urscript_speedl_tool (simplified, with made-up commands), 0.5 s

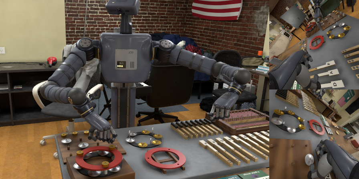R -121 533 1058, 0 100 -2, 96 0 -30, 30, tips 16 16 107, 16 78 108, 6 43 74, -10 40 66, -22 39 60. L 383 453 1135, 0 100 0, 82 0 57, 31, tips 16 -15 107, 16 -79 108, 6 -44 74, -9 -40 66, -21 -39 59. Base. Camera 584, 1 27 96, 100 -3 0

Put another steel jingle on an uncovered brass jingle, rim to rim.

right: speedl(in_tool([-0.005, 0.000, 0.013, 0.00, 0.00, 0.00]), a=5)
right: rq_move(169)
right: set_thumb([0.000, -0.003, 0.001])
right: set_index([0.000, 0.002, 0.004])
right: set_middle([0.000, 0.000, 0.000])
right: set_ring([0.000, 0.000, 0.000])
right: set_little([0.000, 0.000, 0.000])
left: speedl(in_tool([0.000, 0.000, 0.000, 0.00, 0.00, 0.00]), a=5)
left: rq_move(174)
left: set_thumb([0.000, 0.000, 0.000])
left: set_index([0.000, 0.000, 0.000])
left: set_middle([0.000, 0.000, 0.000])
left: set_ring([0.000, 0.000, 0.000])
left: set_little([0.000, 0.000, 0.000])
set_base([0.000, 0.000, 0.000])
